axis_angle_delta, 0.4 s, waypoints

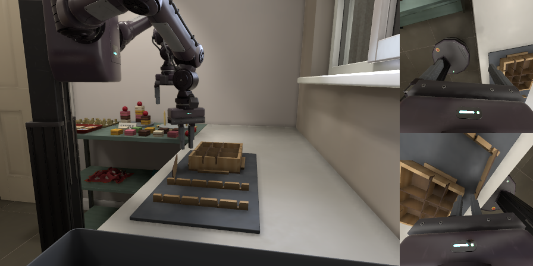R 381 -195 97, 0 0 -100, -95 -30 0, 18. L 321 151 210, -1 0 -100, 84 -54 0, 110. Base. Camera 345 -1030 301, 9 98 -19, 100 -9 0

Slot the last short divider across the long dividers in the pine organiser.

right position: -3.6 -1.9 -1.3; rotation: 0.00 -0.01 -1.00 21.3
left position: 0.0 0.0 0.0; rotation: 0.98 -0.18 0.08 0.1
base: 0.0 0.0 0.0
